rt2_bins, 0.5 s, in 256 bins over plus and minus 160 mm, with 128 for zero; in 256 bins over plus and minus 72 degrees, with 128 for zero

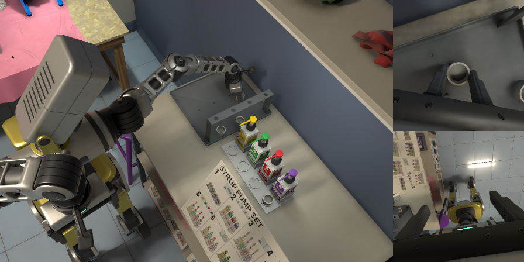R 340 -25 586, 0 0 -100, 0 -100 0, 110. L 7 802 28, 21 27 -94, 77 -63 0, 39. Base. Camera 642 -20 1302, -40 36 -84, 62 78 4

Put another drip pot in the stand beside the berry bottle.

0 128 128 128 128 128 128 0 134 114 168 128 130 131 188 128 128 128
